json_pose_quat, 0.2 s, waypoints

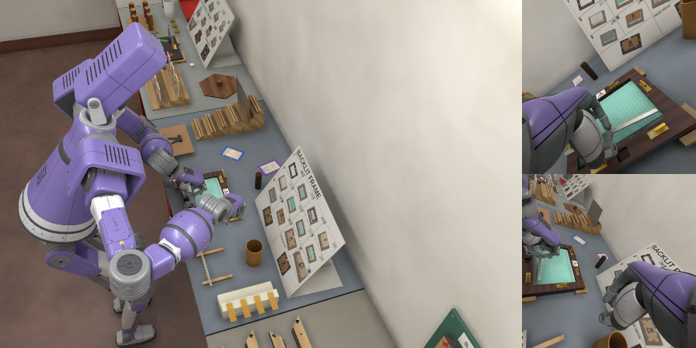R 402 -251 182, 6 6 -100, 70 71 9, 16, tips 15 32 125, 21 62 126, 4 62 125, -13 63 121. L 336 -9 40, -3 -1 -100, -100 0 3, 0, tips 17 -36 107, 19 -54 108, 7 -44 68, -10 -41 60. Base. Camera 150 -1142 1388, 25 63 -73, 95 -32 4
{"right": {"position": [0.402, -0.251, 0.182], "rotation": [0.018, 0.381, 0.923, 0.039], "gripper": 0.016, "thumb": [0.015, 0.032, 0.125], "index": [0.021, 0.062, 0.126], "middle": [0.004, 0.062, 0.125], "ring": [-0.013, 0.063, 0.121]}, "left": {"position": [0.336, -0.009, 0.040], "rotation": [0.013, 0.708, -0.706, -0.010], "gripper": 0.000, "thumb": [0.017, -0.036, 0.107], "index": [0.019, -0.054, 0.108], "middle": [0.007, -0.044, 0.068], "ring": [-0.010, -0.041, 0.060]}, "base": [0.000, 0.000, 0.000]}

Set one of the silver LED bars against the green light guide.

{"right": {"ring": [-0.013, 0.062, 0.121]}, "left": {"position": [0.331, -0.008, 0.031], "rotation": [0.030, 0.714, -0.699, 0.006], "thumb": [0.018, -0.040, 0.105], "index": [0.020, -0.051, 0.106], "middle": [0.006, -0.044, 0.067]}}
